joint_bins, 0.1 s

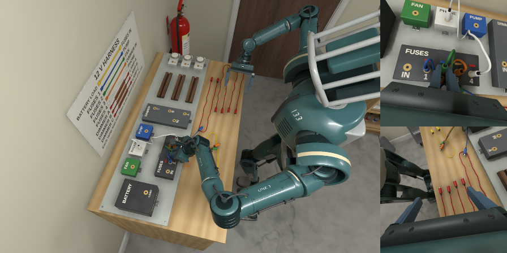R joints 22 101 -39 127 127 -53 108, 303 -275 150, 4 62 -79, 100 -9 -2, 110. L joints 86 37 -110 103 42 -57 82, 551 134 68, 60 -6 -80, -9 -100 0, 13. Torso joints 452. Base. Camera 386 553 1019, 10 -52 -85, -98 -21 1

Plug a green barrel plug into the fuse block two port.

128 129 127 129 129 129 127 255 131 129 127 132 126 127 131 0 128 128 128 128
